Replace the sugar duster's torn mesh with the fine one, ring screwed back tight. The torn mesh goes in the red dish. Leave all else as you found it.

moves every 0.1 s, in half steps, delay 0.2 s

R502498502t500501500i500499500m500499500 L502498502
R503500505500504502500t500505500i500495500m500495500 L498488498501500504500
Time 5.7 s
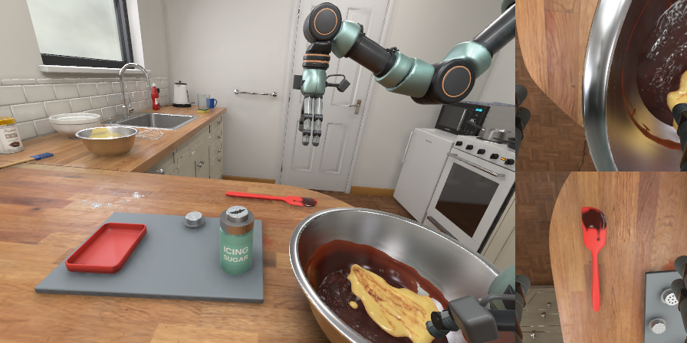C522 R533530397500600500496500400126t500425646i512574647m488574647e609496398 L557564278500600500504500600126t500575645i512426647m488426647e637514276

R503502514499512504500 L491470498504502507500
R505504523497524507500t500503500i500499500m500499500 L485448497509506512500
R507506533496534509500t500508503i500494502m500494502 L479426498512510520500
R511506543496542509500t500501500i500501500m500501500 L477412507516514525500
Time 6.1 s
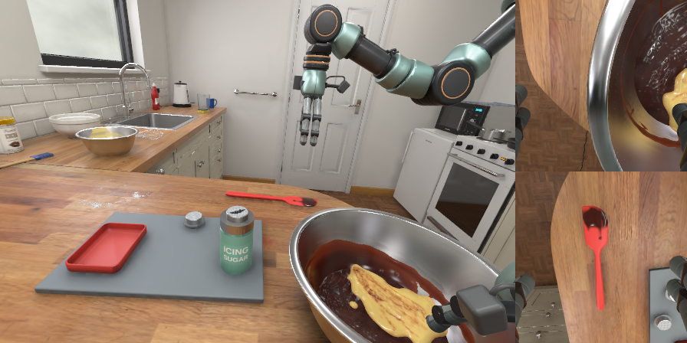C522 R533531399498600500490499401122t500430646i512569647m488569647e610497399 L555560278496600502505498600126t500575645i512426647m488426647e637513275

R515504550496550509500t500507502i500494502m500494502 L479406519518522529500
R515502554493556508500t500513502i500489502m500489502 L483416536519530533500
R518500556493558504500t500517503i500485503m500485503 L486434552520534537500t500499500i500501500m500501500
R523498559494558499500t500494498i500506498m500506498 L485452566520536539500t500491500i500509500m500509500
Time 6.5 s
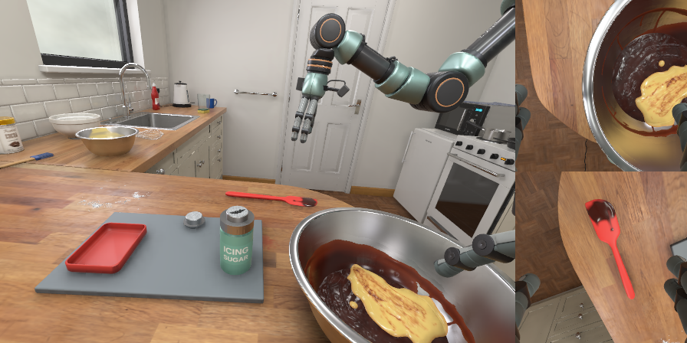C522 R535532408491600498457495410114t500435647i512566648m488566648e614501406 L550541280478596516520489597126t500575645i512426647m488426647e637511265

R525496560494558499500t500487496i500510497m500510497 L483466575523538540500t500488500i500512500m500512500
R524496558494558499500 L484478581525536540500t500489500i500511500m500511500
R524494558494558499500t500494498 L487484584527534539500t500494500i500502500m500502500
R524494558494558501500i500501499m500501499 L490486590529534539500t500493502i500506501m500506501
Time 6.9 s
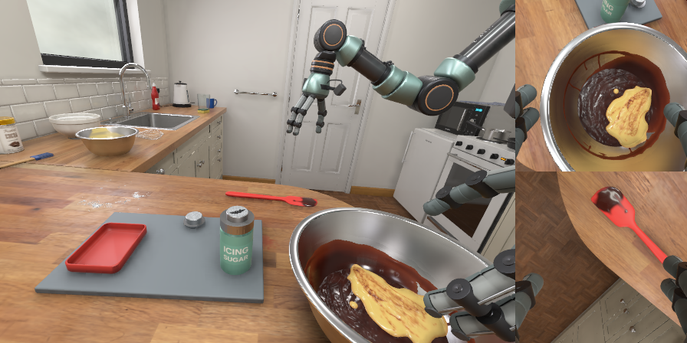C522 R539532421489599498423490437115t500434647i512566648m488566648e618504417 L545531295459583539549484586112t500565646i512436647m488436647e642511262

R526496558495558503500 L493488595531536539500t500502500i500503500m500503500
R526494556495558503500 L496488597533534538500t500500499
R526494556495558503500 L498490598534532538500t500500498i500501499m500501499
R523494550496552501500 L499492594533528538500t500492501i500505501m500505501
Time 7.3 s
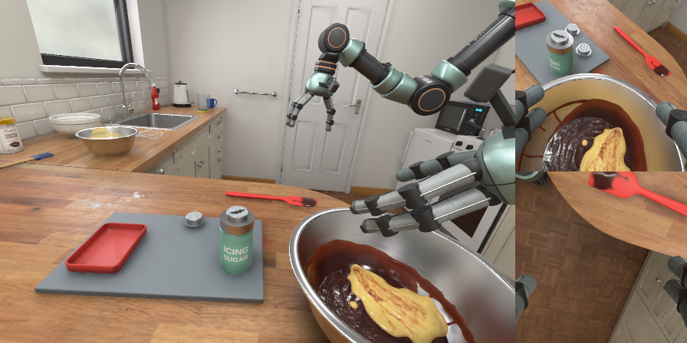C522 R543531431488599498406488470120t500431645i512568647m488568647e623504429 L543529313453562562571485569102t500560647i512441647m488441647e647514269

R519496543496544501500 L499494590531524539500t500479501i500516501m500516501
R515494534496536501500 L500494576527516533500t500495500i500504500m500504500
R513496522498526500500 L501496555519508525500t500506499i500495499m500495499
R508496511500514500500 L502498530510504516500
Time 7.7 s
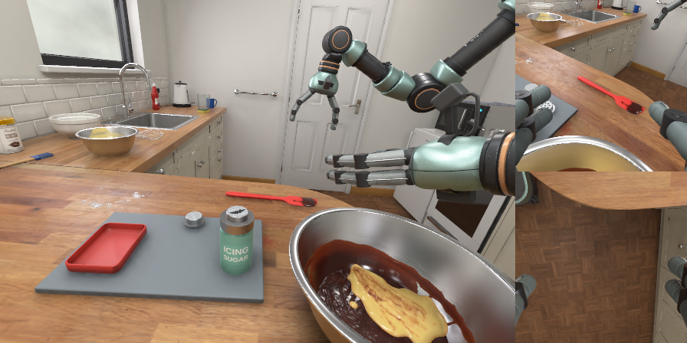C522 R548530443486599500402486512120t500431645i512568646m488568646e629503441 L542526337455527585588495548082t500549647i512450648m488450648e648517282

hold
hold
R502496498500500500500
hold
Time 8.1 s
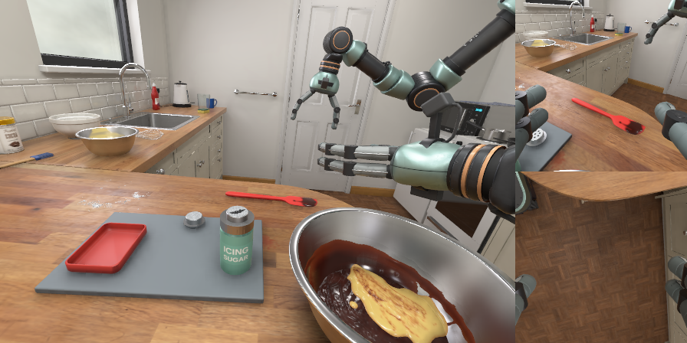C522 R549530446486599501403486521120t500431645i512568646m488568646e631502444 L542526343455517588589500546099t500559646i512442647m488442647e648517288

hold
L504496499
hold
R504498497
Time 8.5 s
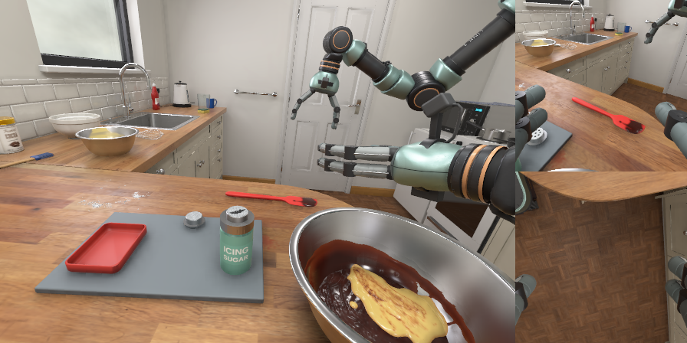C522 R549530446486599501403486521120t500431645i512568646m488568646e631502444 L542526342455518588589500546100t500559646i512442647m488442647e648517288

L504498497
hold
hold
B500497502
B500493506
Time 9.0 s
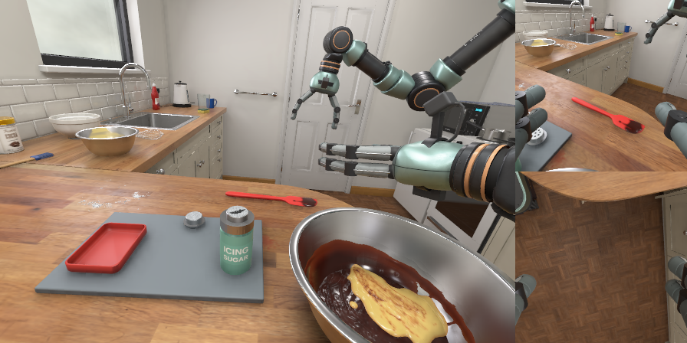C522 R549530446486599501403486521120t500431645i512568646m488568646e631502444 L542525342455518588589500546100t500559646i512442647m488442647e648517288

B501488511
B501484515
B501479519
B502475523
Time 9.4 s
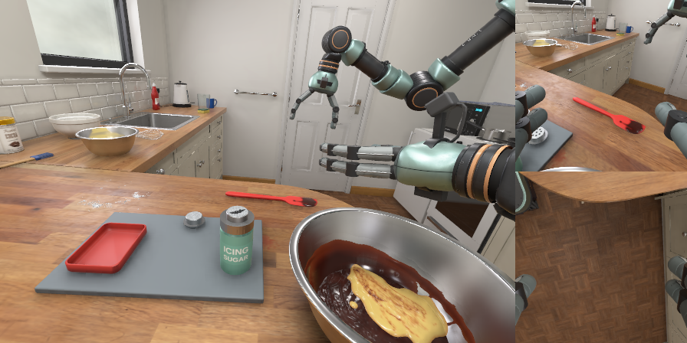C522 R547530446486599501403486519120t500431645i512568646m488568646e629502446 L542525342454517587588500547100t500559646i512442647m488442647e649517290

B502470528
B502466532
B503462535
B504459538
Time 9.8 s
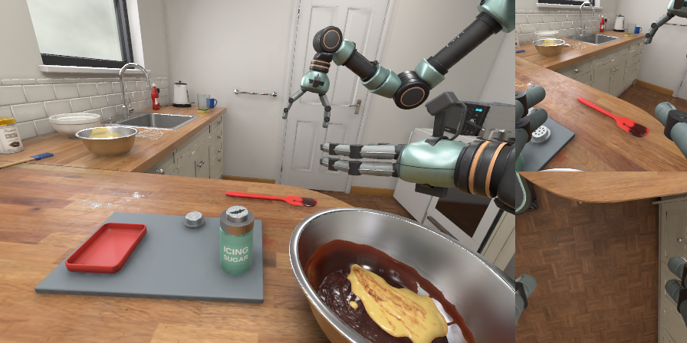C522 R542530447486599500402486514120t500431645i512568646m488568646e622502453 L542525343449518584585500552100t500559646i512442647m488442647e652517299

B504455542
B504452545
B505447549
B505443552
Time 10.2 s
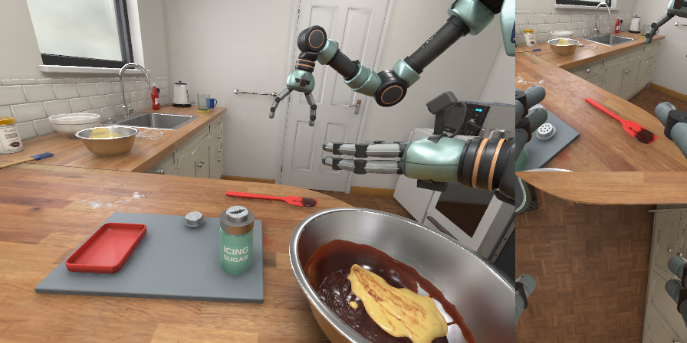C522 R529530449486599498401486501120t500431645i512568646m488568646e610502463 L543525346439518577578500562100t500559646i512442647m488442647e657517314

B505442554
B506439557
B506436560
B506434561
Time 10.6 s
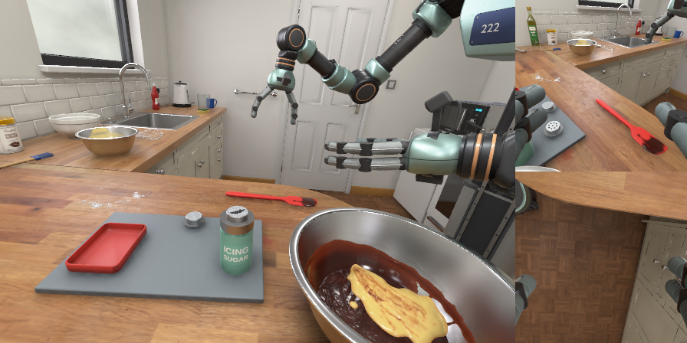C522 R515530449486599496402486488120t500431645i512568646m488568646e591502475 L543525349429518568569500572100t500559646i512442647m488442647e661517335

B507432563
B508429565
B508427568
B508427568
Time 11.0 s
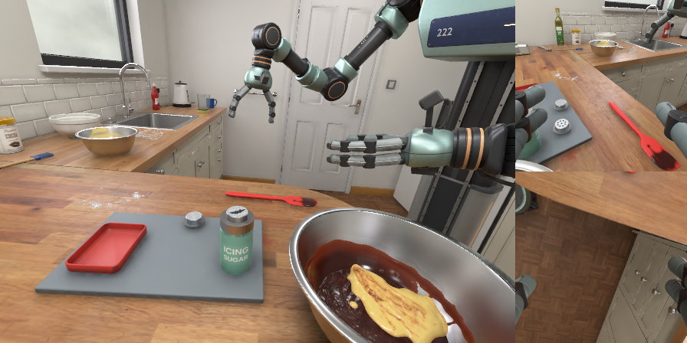C522 R495530445488599493406486468120t500431645i512568646m488568646e566502485 L542525353417518552553500585100t500559646i512442647m488442647e661517360

B508426570
B508426569
B508424571
B508424570
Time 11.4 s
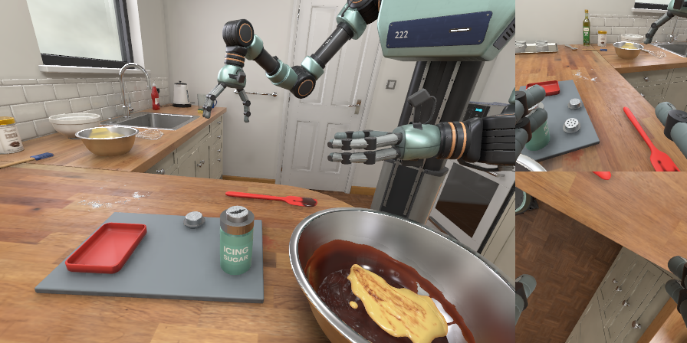C522 R475530438489599491415486450120t500431645i512568646m488568646e537502491 L540525357408518534535500594100t500559646i512442647m488442647e655517388

B508425570
B509423571
B508424571
B508425570
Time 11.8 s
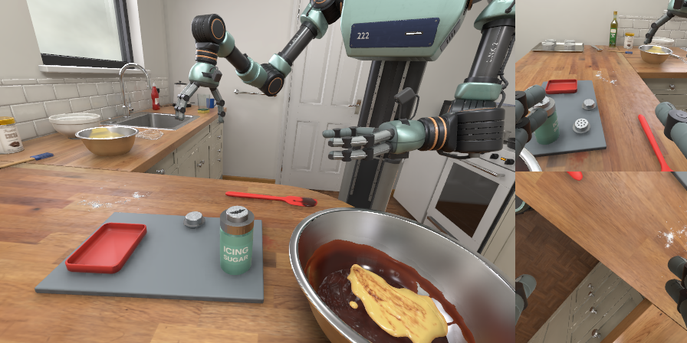C522 R458530426491599489427486433120t500431645i512568646m488568646e507502491 L538525360403518514514500599100t500559646i512442647m488442647e644517415

B508429566
B508429566
B507430566
B506434562
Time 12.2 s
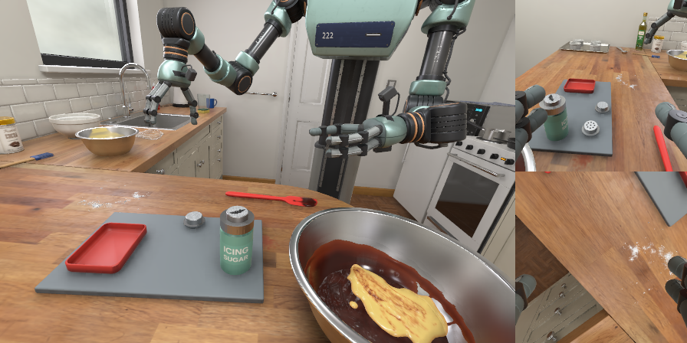C522 R442530411494599487442486420120t500431645i512568646m488568646e477502485 L535525363402518494494500600100t500559646i512442647m488442647e627517438

B506435560
B506438557
B506441555
B506443553
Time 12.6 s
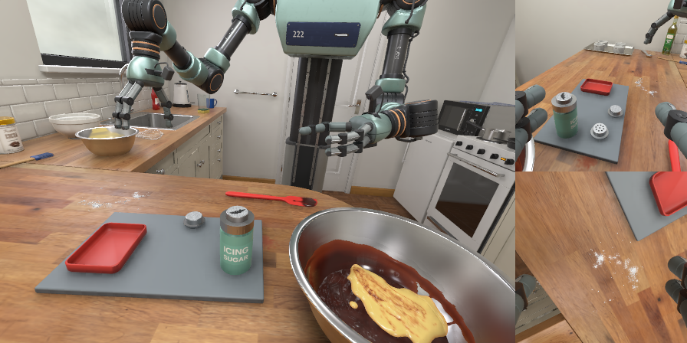C522 R432530394496599486459486410120t500431645i512568646m488568646e452502473 L532525365405518475475500597100t500559646i512442647m488442647e608517457

B505447550
B504450546
B504453544
B503456541
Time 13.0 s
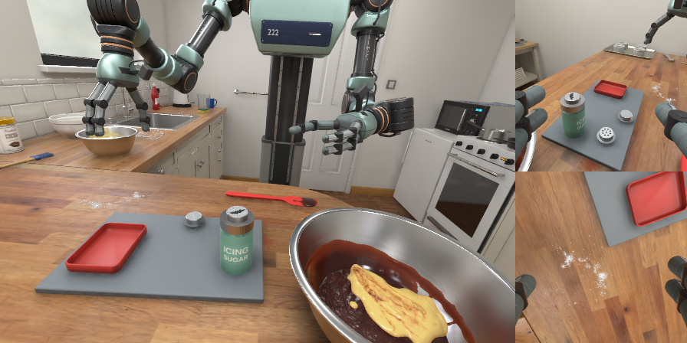C522 R426530379499599486474486405120t500431645i512568646m488568646e433502460 L529525366410518460459500591100t500559646i512442647m488442647e589517469

B503461536
B502465532
B502468529
B502474524
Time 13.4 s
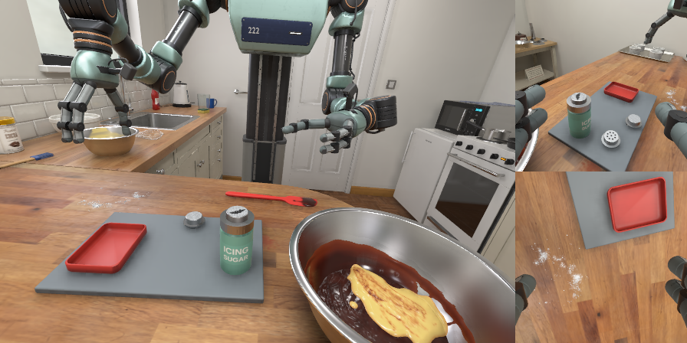C522 R423530368500599486484486402120t500431645i512568646m488568646e419502449 L527525367415518450450500586100t500559646i512442647m488442647e574517476

B502477521
B501482517
B501487513
B501491509
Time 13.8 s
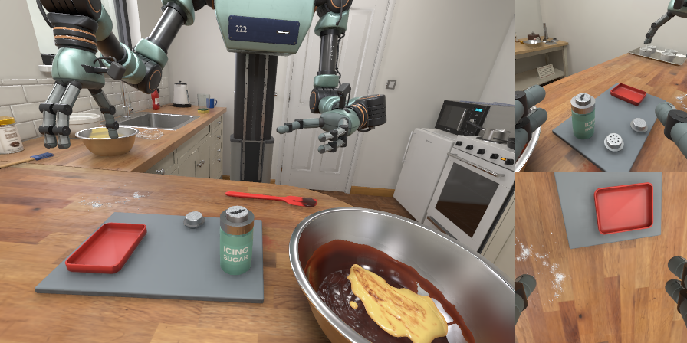C522 R421530360501599486492486401120t500431645i512568646m488568646e412502440 L525525367419518444443500582100t500559646i512442647m488442647e564517480

hold
hold
hold
hold
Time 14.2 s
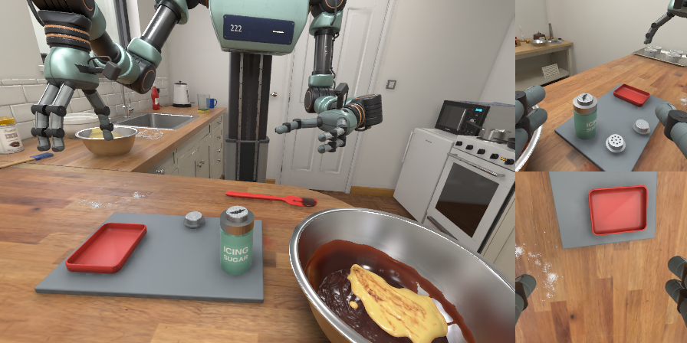C522 R421530356502599486496486401120t500431645i512568646m488568646e409502437 L524525367421518441440500580100t500559646i512442647m488442647e560517481

hold
hold
hold
R500504502 L500504502
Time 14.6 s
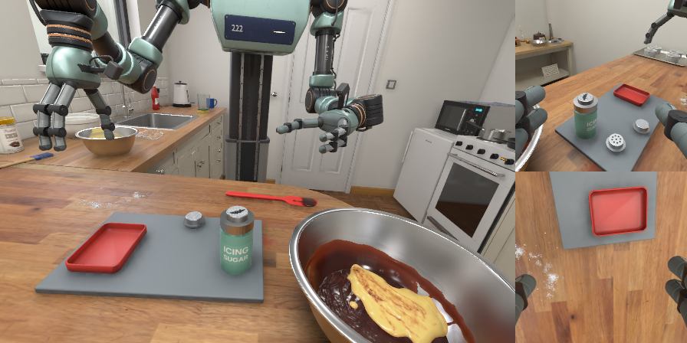C522 R422530356502599486496486401120t500431645i512568646m488568646e409502437 L525525367421518441440500580100t500559646i512442647m488442647e560517481

R503516504e502518498 L503516504e500518498
R503532504e502536498 L503532504e500536498
R501544504e502546498 L500546502e500546498
R500552502e504546501 L500554502e499544496
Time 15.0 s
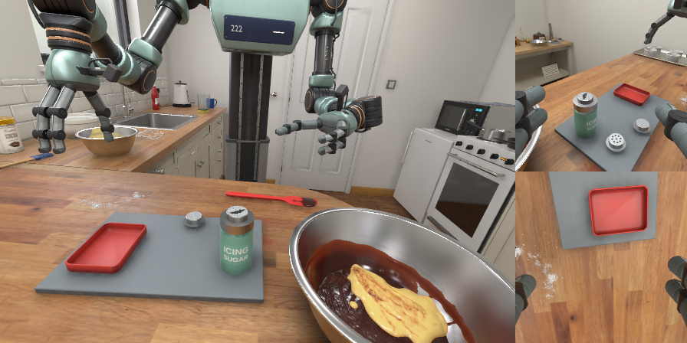C522 R421531356502599486496486401120t500431645i512568646m488568646e410504437 L525526367421518441440500580100t500559646i512442647m488442647e560518481

R500546502e504542499 L500546502e500540498
R500538502e502540498 L500538502e502540498
R500536502e502540498 L501536504e500542498
R500536502e502540498 L501536504e500540498
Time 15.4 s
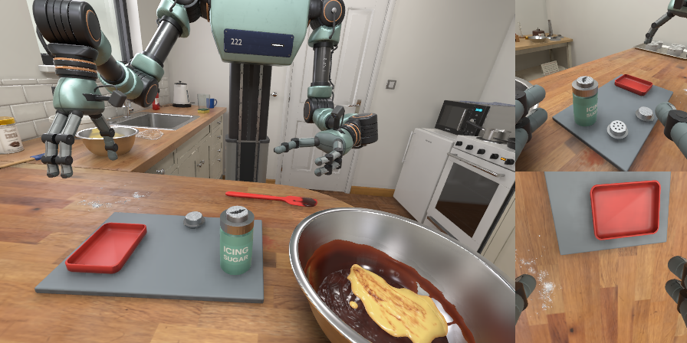C522 R421541356502599486496486401120t500431645i512568646m488568646e410513438 L525537367421518441440500580100t500559646i512442647m488442647e560528481

R500538502e502540498 L500538502e502540498
R500532502e501540496 L502534502e501540496
R500520502e501534494 L500522502e502536498
hold
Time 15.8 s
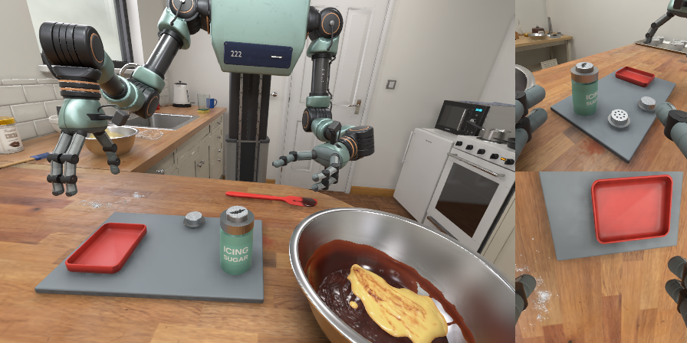C522 R421550356502599486496486401120t500431645i512568646m488568646e410522438 L525545367421518441440500580100t500559646i512442647m488442647e560537481

R501498504
hold
hold
hold
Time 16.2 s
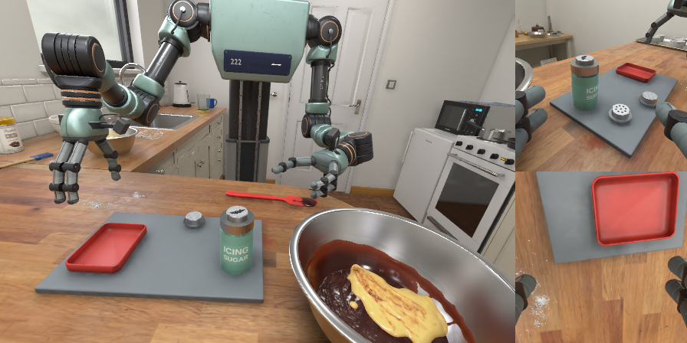C522 R421554356502599486496486401120t500431645i512568646m488568646e409526437 L525549367421518441440500580100t500559646i512442647m488442647e560541481

R519496492499518496500t500508500i500493500m500493500 L495506503502504502500t500493500i500506500m500506500
R541492481500540492500t500513500i500488500m500488500 L484516503504508501500i500510500m500510500
R565486470501562487500t500512500i500488500m500488500 L474526501505510503500t500495500i500505500m500505500
R584482462503580485500t500507500i500488500m500488500 L463532500505510503500i500505500m500505500
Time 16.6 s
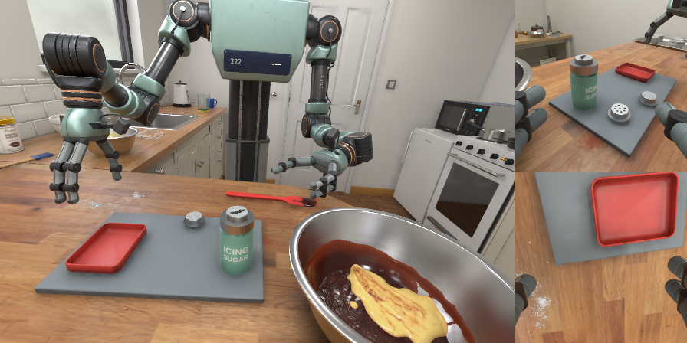C522 R423554355502599486490486401117t500432646i512566647m488566647e411526436 L524550367421518442441500581098t500558646i512443647m488443647e560541480

R593480458507590484500t500504500i500488500m500488500 L459534500505512505500i500503500m500503500
R599478457509598484500t500504500i500495500m500495500 L458536503505516505500t500499500
R600476459509598486500t500506500i500495500m500495500 L464532503509518504500t500497500
R598474463510596488500t500508500i500497500m500497500 L470526502511516504500t500498500i500502500m500502500
